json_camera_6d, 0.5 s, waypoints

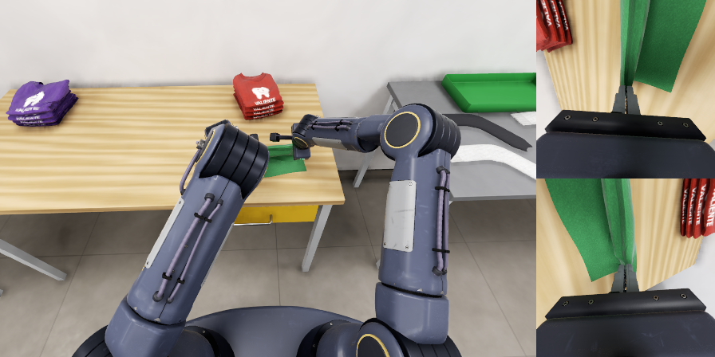R 99 -109 923, -5 9 100, -7 -99 8, 2. L -137 -92 911, -5 10 99, 7 99 -9, 2. Base. Head -2 52. Camera 1556, 0 -61 -79
{"right": {"position": [0.099, -0.109, 0.923], "rotation": [-0.996, 0.068, -0.053, -0.073, -0.994, 0.084], "gripper": 0.002}, "left": {"position": [-0.137, -0.092, 0.911], "rotation": [0.996, -0.065, 0.061, 0.070, 0.993, -0.094], "gripper": 0.002}, "base": [0.000, 0.000, 0.000], "head": [-0.036, 0.907]}

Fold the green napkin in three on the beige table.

{"right": {"position": [0.103, -0.090, 0.929], "rotation": [-0.993, 0.097, -0.068, -0.096, -0.995, -0.021], "gripper": 0.000}, "left": {"position": [-0.130, -0.068, 0.913], "rotation": [0.993, -0.091, 0.075, 0.090, 0.996, 0.009], "gripper": 0.002}, "base": [0.000, 0.000, 0.000], "head": [-0.036, 0.907]}
